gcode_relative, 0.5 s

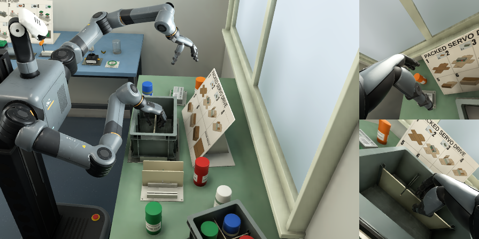R 490 172 955, 5 4 -100, 97 23 6, 24, tips 17 26 123, 25 67 125, 6 66 124, -14 67 121. L 604 390 1173, 0 1 -100, -87 -50 0, 96, tips 17 13 122, 29 -106 123, 6 -107 125, -18 -107 121. Base. Camera 649 -1011 1894, -3 79 -61, 100 7 4

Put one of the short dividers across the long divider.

T1 G91 G1 X4.8 Y-11.2 Z103.0 A-0.5 B-0.3 C5.0 S24.3
